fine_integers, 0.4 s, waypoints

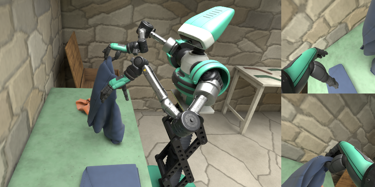R 514 -66 1341, 55 -14 -82, 80 -20 57, 0, tips 15 34 123, 22 49 125, 4 44 124, -12 47 122, -28 85 110. L 476 192 1237, 0 0 -100, -100 0 0, 96, tips 15 12 123, 21 -106 124, 4 -106 125, -13 -107 122, -28 -104 102. Base. Camera 566 1079 1750, -21 -86 -47, -98 18 11
51365,-6603,134122,20629,16113,4986,0,1529,3379,12271,2168,4948,12542,405,4422,12438,-1211,4714,12189,-2773,8542,10977,47594,19199,123662,22200,-22216,39,9600,1501,1197,12309,2112,-10564,12424,401,-10617,12530,-1257,-10692,12154,-2815,-10436,10223,0,0,0

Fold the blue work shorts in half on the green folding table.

51292,-6569,134103,20664,16116,5046,0,1957,6560,10735,1792,2736,11416,530,3577,11937,-1211,4794,12191,-2771,8546,10975,47569,19201,123673,22214,-22211,-3,9600,1501,1197,12309,2112,-10564,12424,401,-10617,12530,-1257,-10692,12153,-2816,-10435,10223,-5,10,1
